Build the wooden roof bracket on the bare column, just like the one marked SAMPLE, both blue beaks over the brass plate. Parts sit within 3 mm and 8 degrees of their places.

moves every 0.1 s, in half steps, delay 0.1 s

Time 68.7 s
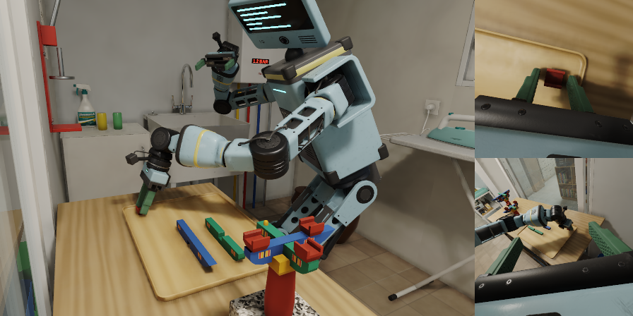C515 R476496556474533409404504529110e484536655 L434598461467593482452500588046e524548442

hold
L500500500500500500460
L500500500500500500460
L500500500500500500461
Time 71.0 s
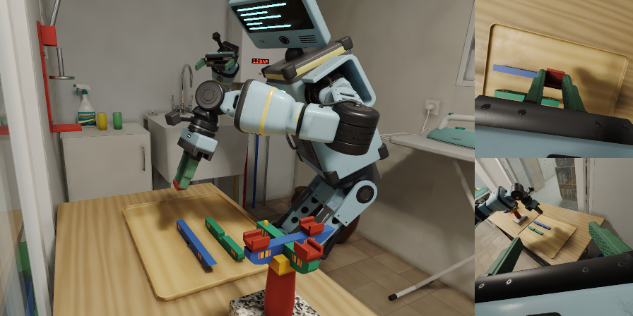C515 R476496555474533409404504529110e484536655 L475561419467593482452500588028e571519413

L586472411
L586472411
L586476411e581434516
L586478411e571448520
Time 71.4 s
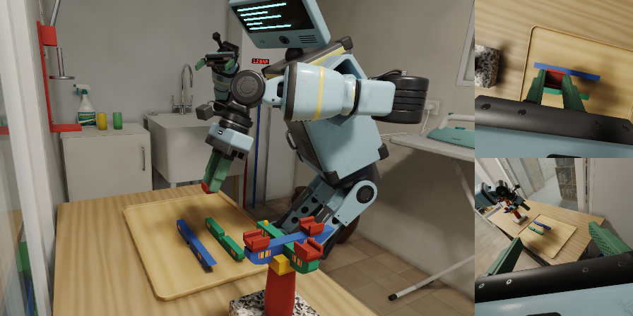C515 R476496556474533409404504529110e484536655 L494555399467593482452499588028e591502415

L584482412e561456522
L583484415499498498500e550466520
L573490426e538476517
L558494438e527486512
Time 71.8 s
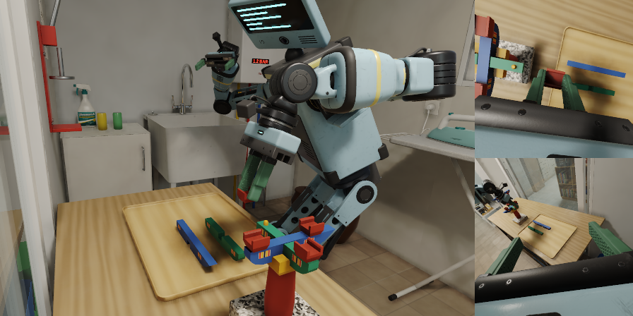C515 R476496556474533409404504529110e484536655 L513551380467593482451499587028e602495419

L540500457e518498507
L524504475e510500504
L512504488
L507502495
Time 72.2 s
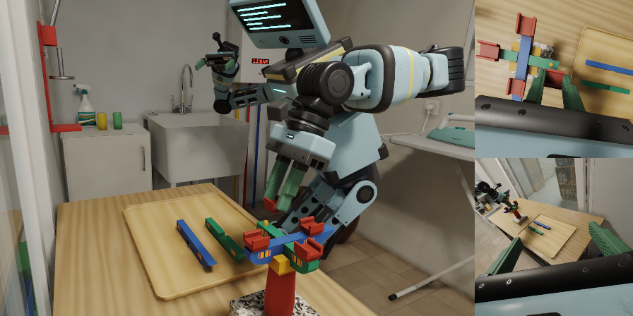C515 R476496555474533409404504529110e484536655 L521551372467593482451499587028e605494420

hold
hold
hold
L497502499
L492502497
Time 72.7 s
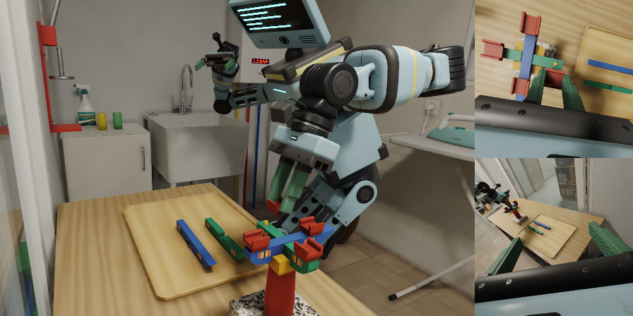C515 R476496555474533409404504529110e484536655 L521551372467593482451500587028e605494420

L491500495498500501500
L491500495
L491502495
L491502495
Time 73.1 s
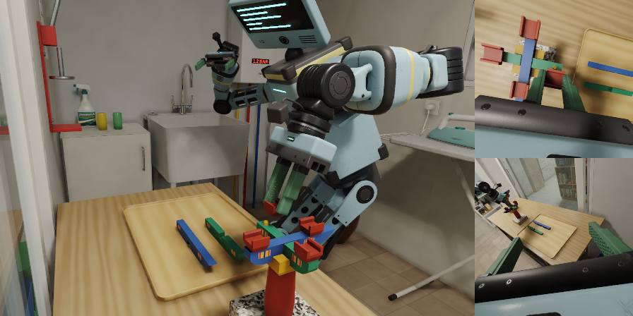C515 R476496556474533409404504529110e484536655 L519552371467592481451500587028e603495419

L490502496
L490502496
L491502495
L493504494
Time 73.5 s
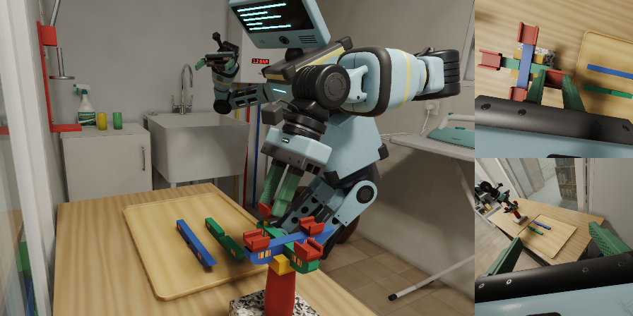C515 R476496555474533409404504529110e484536655 L517552370467592481451500587028e601496419

L494506496
L495508498
L497510499
L500510500
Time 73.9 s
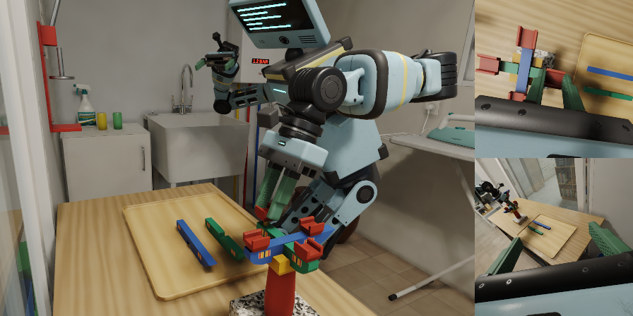C515 R476496555474533409404504529110e484536655 L516554369467592481451500587028e600497418

L502510499
L502510499
L500508500
hold
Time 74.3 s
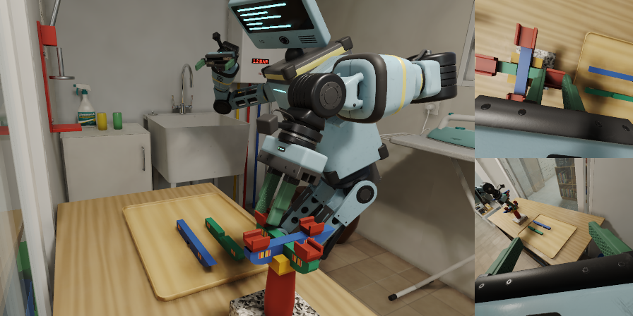C515 R476496555474533409404504529110e484536655 L516556369467592481451500587028e600497418

hold
hold
L500500500501500502518
hold
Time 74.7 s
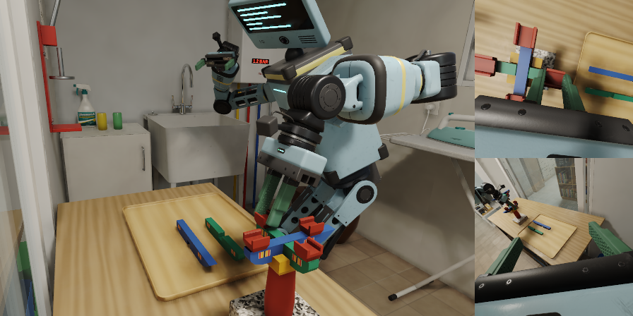C515 R476496555474533409404504529110e484536655 L516556369466592481451500587030e600497418

hold
hold
L500490500
L500470500
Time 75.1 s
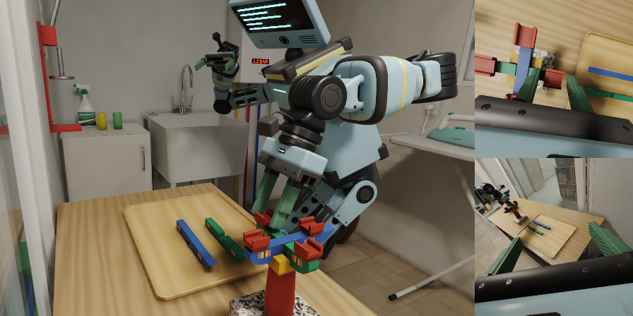C515 R476496555474533409404504529110e484536655 L516555369466592482451500587046e600497418

L494458516499504498500
L483458546501514493500
L475472565505526487496
L475496569507538482500
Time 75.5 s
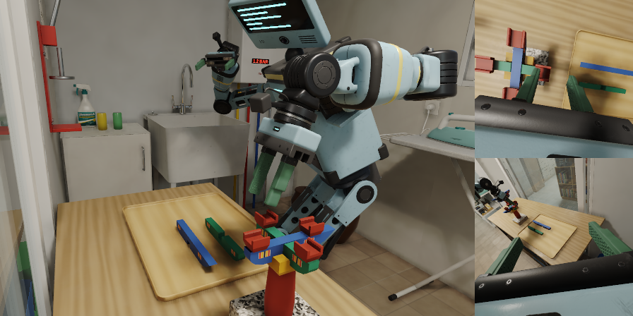C515 R476496556474533409404504529110e484536655 L513547377469594486461501592044e599497418

L475514569507544480495
L476522567505546481500
L479526563504546479497
L480530561501546478500
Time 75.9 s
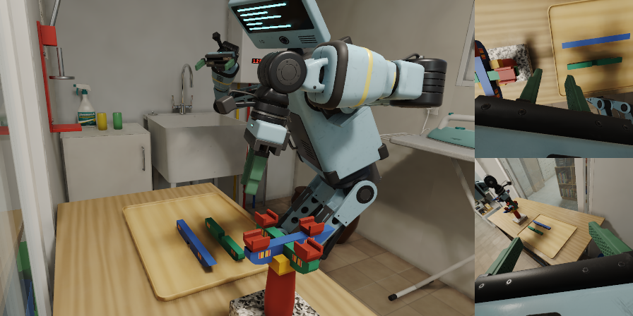C515 R476496555474533409404504529110e484536655 L508550390480598497490501600036e593500416

L479534559500544478500
L481538558497544477500
L482538555495544478500
L481540552493546479500
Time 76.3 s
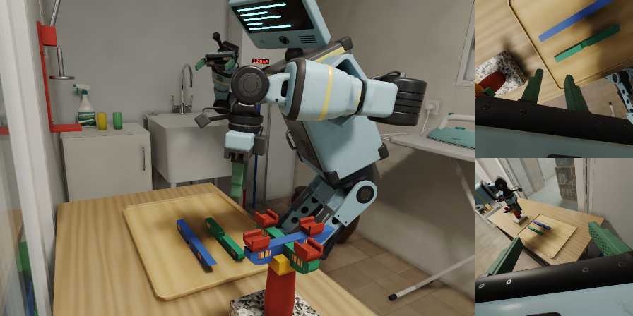C515 R476496555474533409404504529110e484536655 L503559405499600500529501596036e580512413

L483542551491546480500
L482544549490544482500
L483544546488544483500e452534505
L482544545486546482500
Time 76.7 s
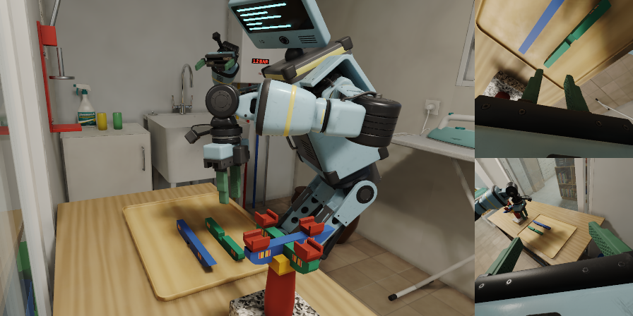C515 R476496555474533409404504529110e484536655 L499569416512599490560501580036e569521414

L481546543485544485500
L482548540486544487500
L482548538486538488500
L482550538488528492500
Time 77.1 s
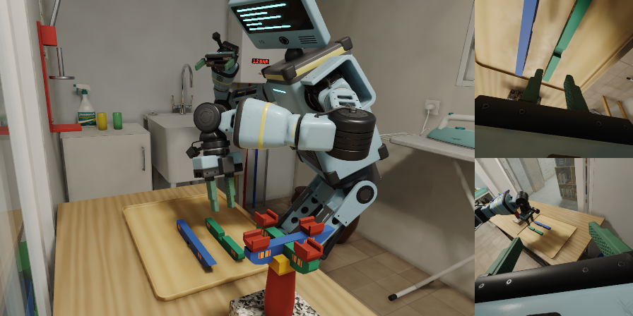C515 R476496555474533409404504529110e484536655 L495579424517595474583501556036e560529416

L484546535491518495500
L489534526
L494520516500502500500
L497510508
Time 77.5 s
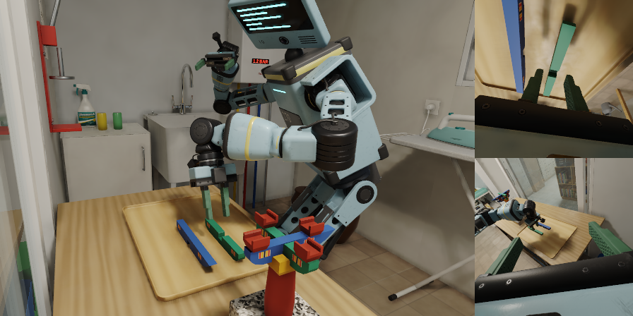C515 R476496556474533409404504529110e484536655 L493587430517594469587501549036e555534419

L499504503
hold
hold
L502516499
L503530501
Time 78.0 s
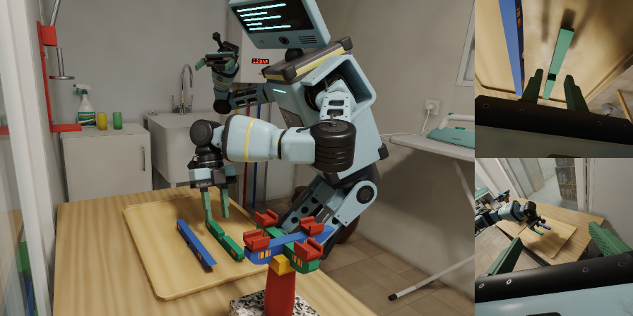C515 R476496556474533409404504529110e484536655 L492588431516594469587501549036e555535419

L503534501
L500532500500502500500
L500528500
L501522502
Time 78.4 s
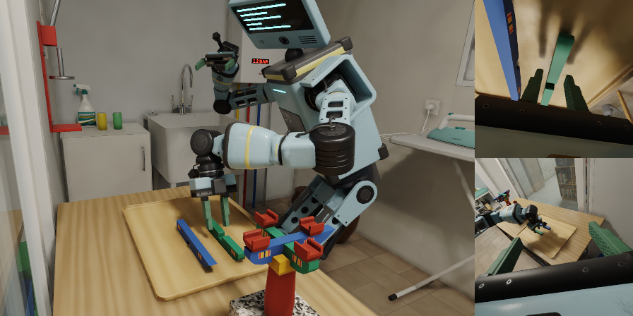C515 R476496555474533409404504529110e484536655 L493595431516594469588501548036e555537420

L500512500
hold
hold
L500500500500500500464
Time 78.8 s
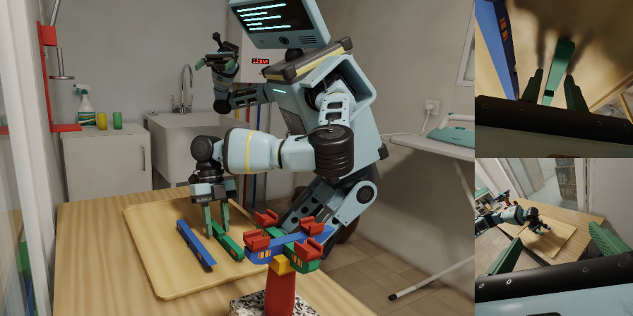C515 R476496555474533409404504529110e484536655 L493597431516594469588500548036e555538420

hold
hold
hold
hold
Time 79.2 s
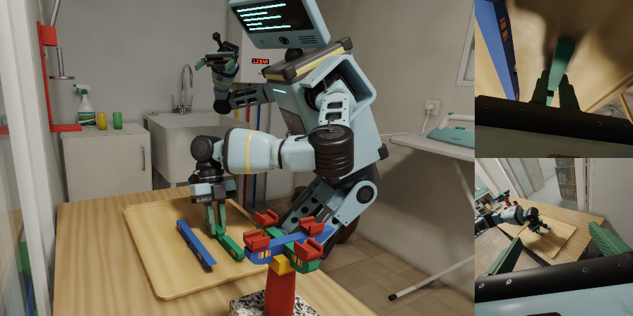C515 R476496555474533409404504529110e484536655 L493597431517594469588500548017e555538420

hold
L500480500
L500456500
L500430496
L502410490
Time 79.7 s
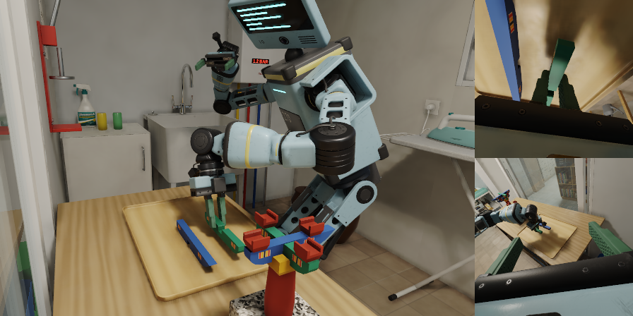C515 R476496555474533409404504529110e484536655 L493589430516594469588501548017e555535419

L507394480
L511388469e513448486
L516398461e518444486
L519408453499498498500e521442487
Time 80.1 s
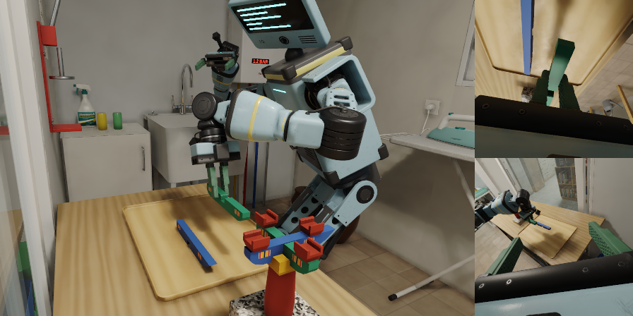C515 R476495556474533409404504529110e484536655 L495565424516594469588501548017e558524416

L522420445e528444488
L523428438e533448490
L527434430e540458492
L531442415498500501500e541470494
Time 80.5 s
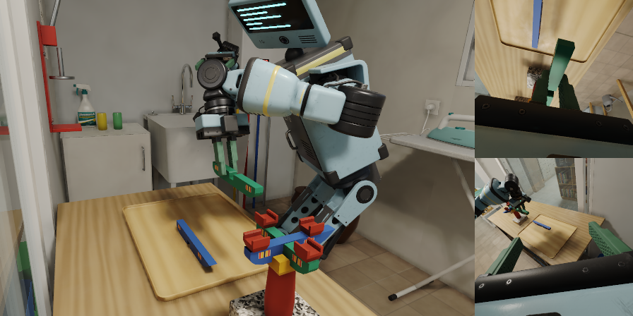C515 R476496556474533409404504529110e484536655 L501549411517594470587500549017e565513414

L538450401e542478495
L543466392e540488496
L544482388e534494498
L542500391
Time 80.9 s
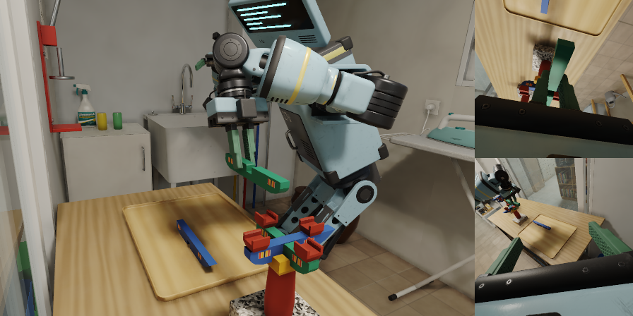C515 R476496556474533409404504529110e484536655 L510541388516594470587500549017e574510413

L539512397
L534522412497500499500
L526524433
L517520454
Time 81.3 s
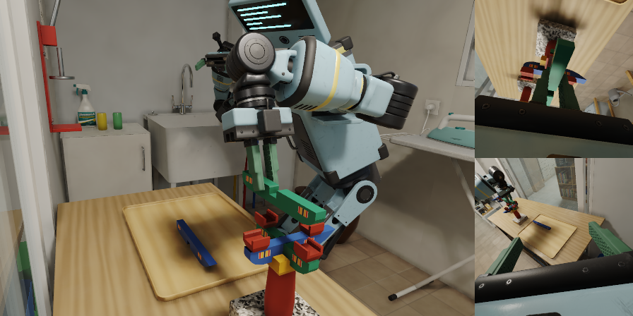C515 R476496555474533409404504529110e484536655 L518545368517594470587500549017e578510413

L510514472
L504508485
hold
hold
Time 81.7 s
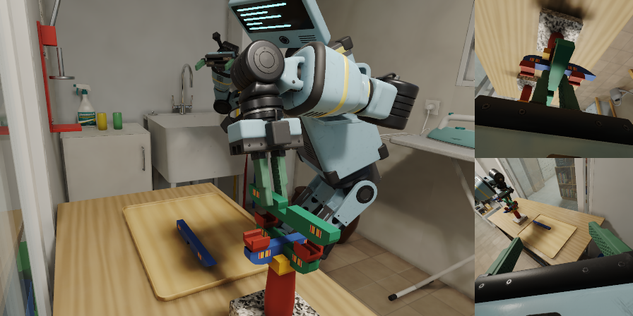C515 R476496555474533409404504529110e484536655 L519547364517594469587501549017e578510413

hold
L500502500
L500506500
L500510500503500501500
L501510502
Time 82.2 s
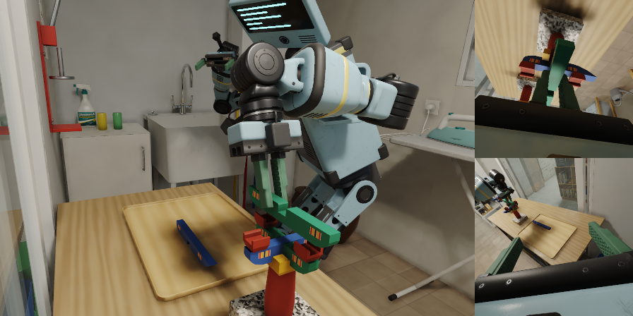C515 R476496555474533409404504529110e484536655 L519548364516594470587501549017e578510413

L501510502
L500510500
L500510500
L500510500
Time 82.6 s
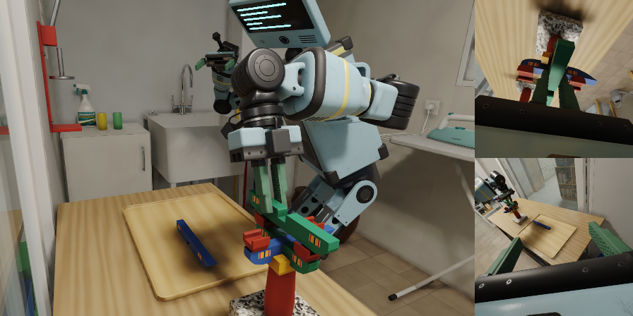C515 R476496555474533409404504529110e484536655 L519551364516594470587501549017e579510413

L500508500
L500508500
L500506500
L500504500
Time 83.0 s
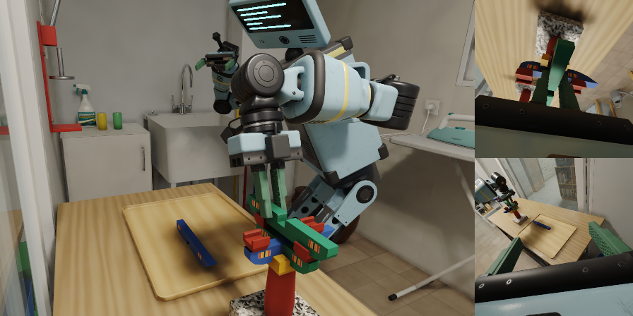C515 R476496555474533409404504529110e484536655 L519552364516594470587500549017e579511413

hold
hold
L500502500500500500519
hold
hold
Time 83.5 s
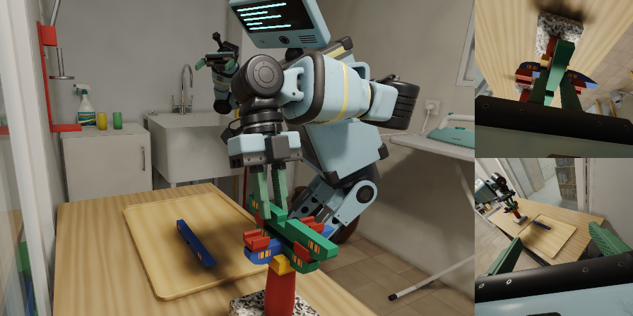C515 R476496555474533409404504529110e484536655 L519553364516594470587501549036e579511413

hold
L500494500
L500476500
L494458507503500501500
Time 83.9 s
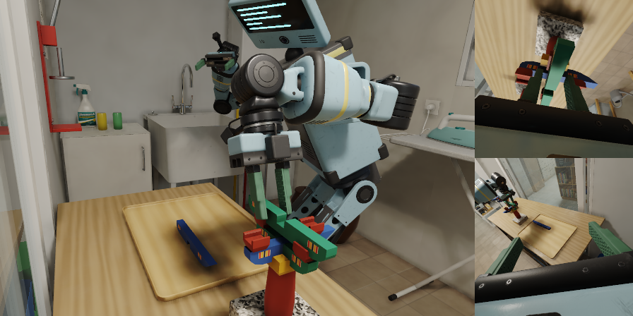C515 R476496555474533409404504529110e484536655 L519550364516594470587501549036e579510413

L476448530505498502500
L457454557510500504500
L438482585520500511500
L428512600526500515500
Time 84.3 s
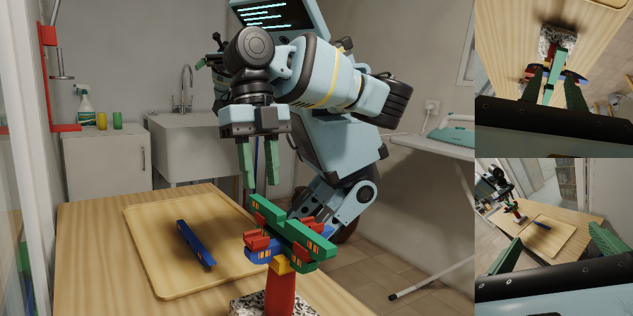C515 R476496556474533409404504529110e484536655 L510542376511597479587501549036e573510413

L426538601529500516500
L429554598530500515500
L432566596531500517500e482508499
L435574593531500517500e483508501
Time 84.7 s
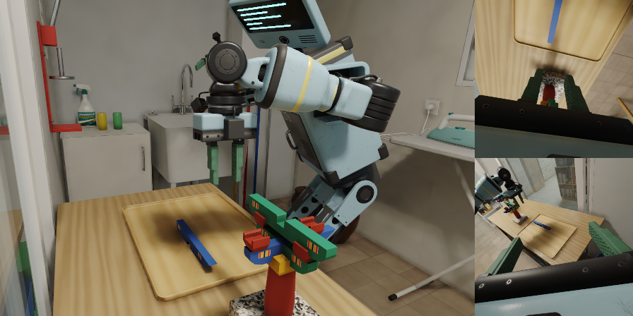C515 R476496555474533409404504529110e484536655 L495552398500600500587500549036e569512413

L439580587531500517500e486514502
L443588581531500517500
L447592575531500517500
L453590568529500516500
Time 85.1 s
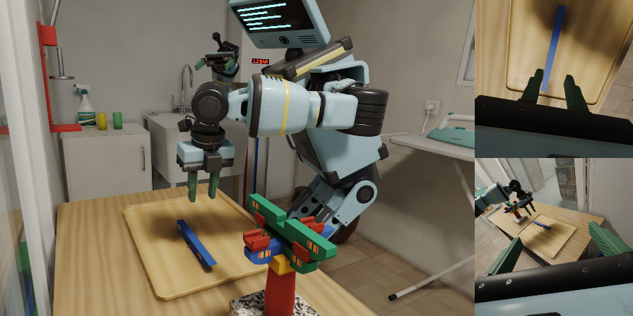C515 R476496555474533409404504529110e484536655 L482571416488597522587500549036e564516414

L463580555521500513500
L470566541512500508500
L481548526506500504500
L489532515
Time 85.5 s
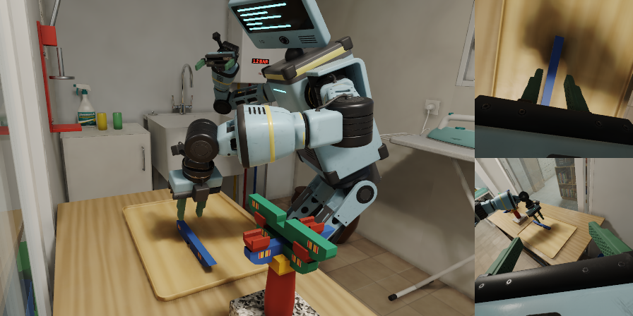C515 R476496555474533409404504529110e484536655 L475585425482593533587500548036e560521415

L495518509
hold
hold
L500504500
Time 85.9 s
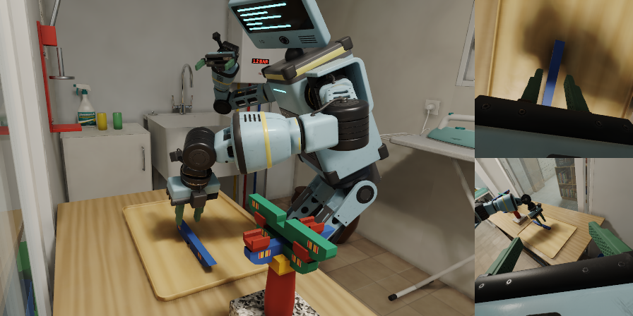C515 R476496556474533409404504529110e484536655 L474587426482593533587500549036e559522415

L501520502
L502536504501500497500
L502542504
L501540502501500497500
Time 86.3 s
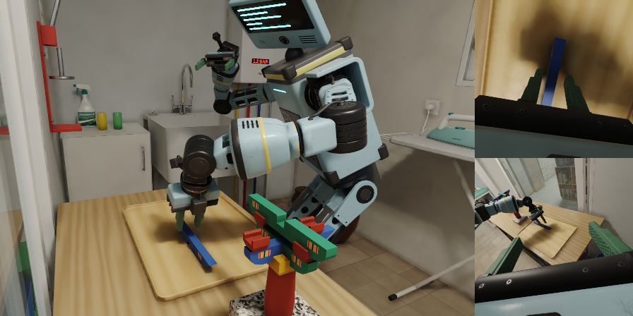C515 R476496555474533409404504529110e484536655 L474594427483593533587499548036e558524416

L501532502
L500524500
L500514500
hold
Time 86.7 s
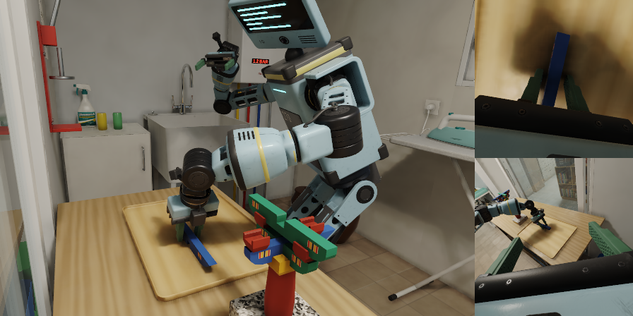C515 R476496555474533409404504529110e484536655 L474599427484593533587498548036e556526417

L500500500
L500500500500500500464
hold
hold
hold
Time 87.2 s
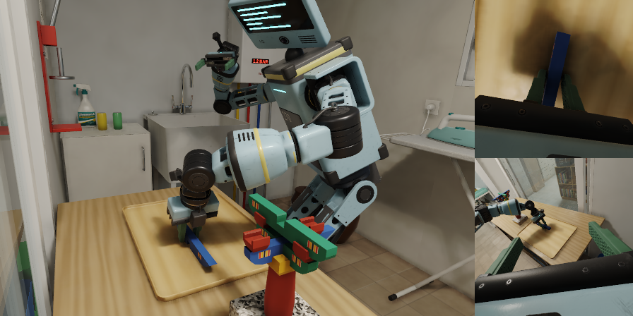C515 R476496555474533409404504529110e484536655 L474599427484593533587498548018e556526417

hold
hold
L500482500
L501460497
L503432492500492500500e516468491
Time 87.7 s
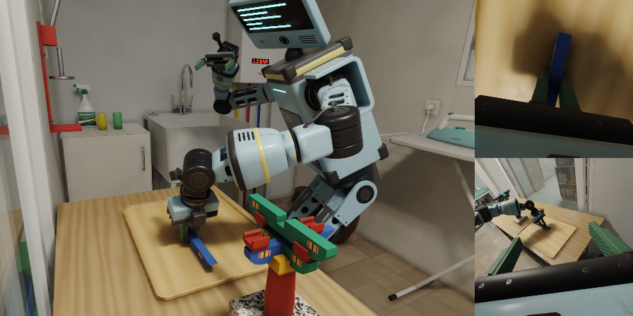C515 R476496555474533409404504529110e484536655 L474597427484593533587498548018e557525416

L505414487500482500500
L509406476498470501500
L514406468500460500500
L520410459500454500500
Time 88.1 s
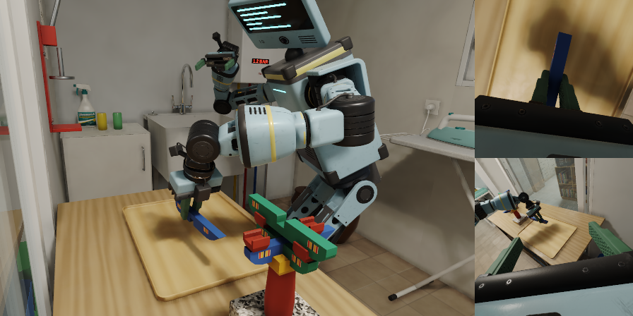C515 R476496556474533409404504529110e484536655 L476578423478593529578499563018e565517414

L525414450500452500500
L528418444500452500500
L531424439500452500500
L535432433500452500500
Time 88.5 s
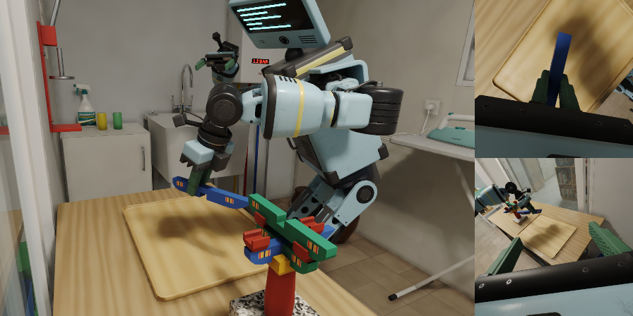C515 R476496555474533409404504529110e484536655 L482559412468593520550499587018e576512413

L539438429498452501500
L543444423498454501500
L544450420500454500500
L547458417500452500500
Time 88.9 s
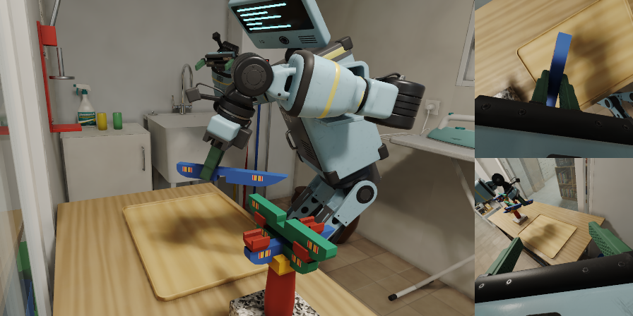C515 R476496556474533409404504529110e484536655 L491546396463593507515499599018e584509414

L548466414498452501500
L551476411497452499500
L552486413499452498500
L554498412500454500500
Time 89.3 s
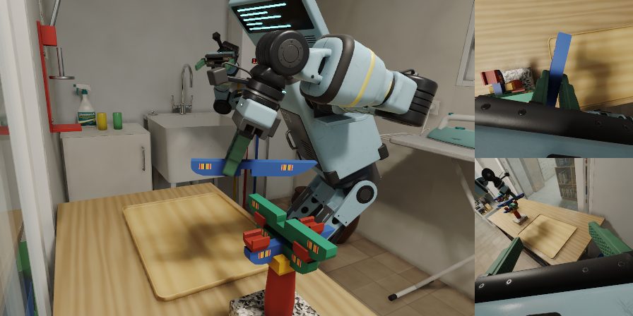C515 R476496556474533409404504529110e484536655 L502539377463593493478499598018e589508414

L551506415498458501500
L546512424497470499500e504506498
L539516438499484498500
L525516457500494500500
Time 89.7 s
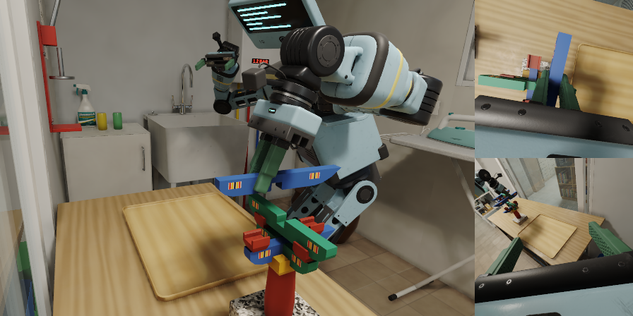C515 R476496556474533409404504529110e484536655 L513541359467593483453499588018e590509414

L515514474
L508506488
L504502494
hold
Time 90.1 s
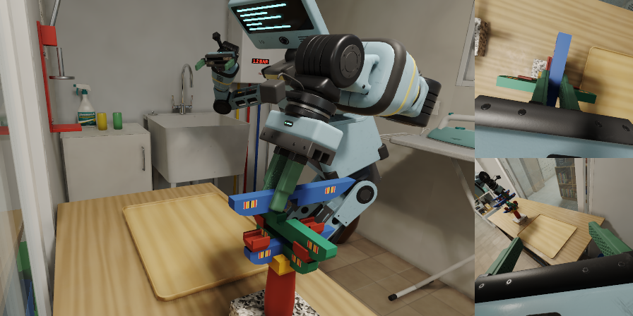C515 R476496555474533409404504529110e484536655 L516543354467593483452499587018e590509414

hold
hold
L498502501
L498506501
L497508499501498497500
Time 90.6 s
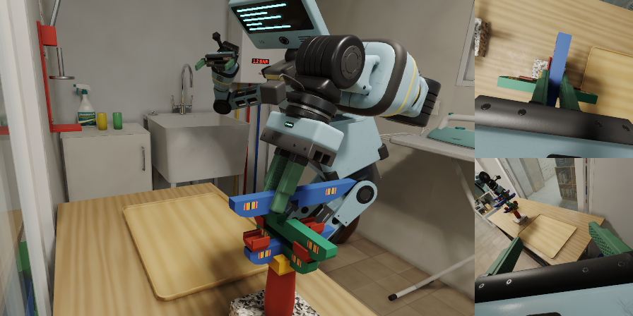C515 R476496555474533409404504529110e484536655 L516544354467593483452499587018e590509414

L497510499
L498510501502500499500
L500510500
L500510500502500499500
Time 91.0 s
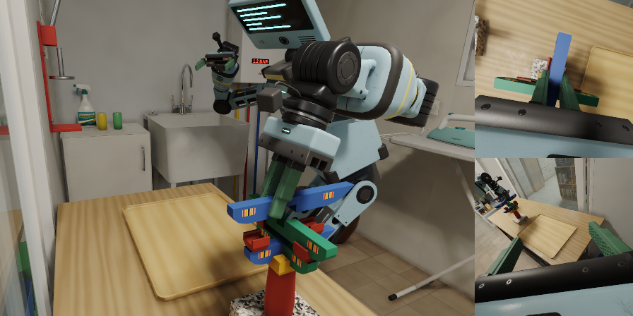C515 R476496555474533409404504529110e484536655 L516546354468593483451499587018e589509414

L500510500
L498510501501500497500
L500510500503500497500
L500510500
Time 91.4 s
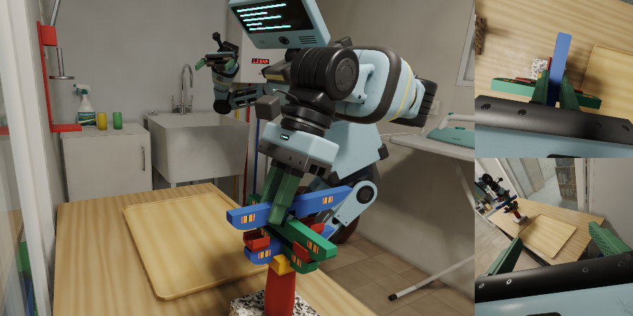C515 R476496556474533409404504529110e484536655 L515548354469594485451498587018e587509414

L500510500
L501510502
L503510501
L502510499
